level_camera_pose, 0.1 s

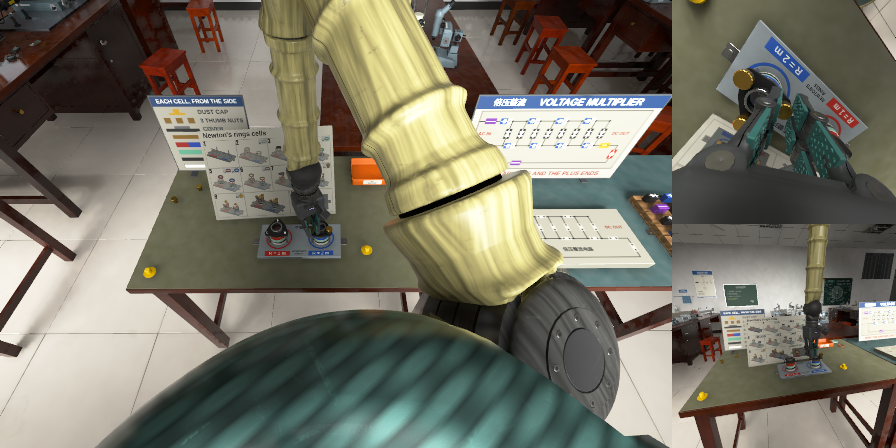R -78 748 540, 1 100 0, -91 0 -42, 16. Base. Head -38 54. Camera 833, 0 81 59, 100 0 0
R481687385501600500409500458016 B500500500 E500500

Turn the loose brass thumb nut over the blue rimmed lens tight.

R481687385500600499400500500000
